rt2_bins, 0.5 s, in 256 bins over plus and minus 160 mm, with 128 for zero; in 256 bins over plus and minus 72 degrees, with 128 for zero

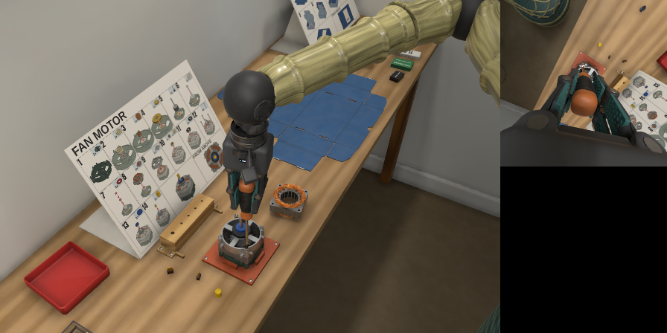R 606 -249 238, 2 0 -100, 97 25 2, 27. Camera 277 323 921, 36 -64 -68, -87 -50 0

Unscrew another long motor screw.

0 128 128 126 128 128 204 254
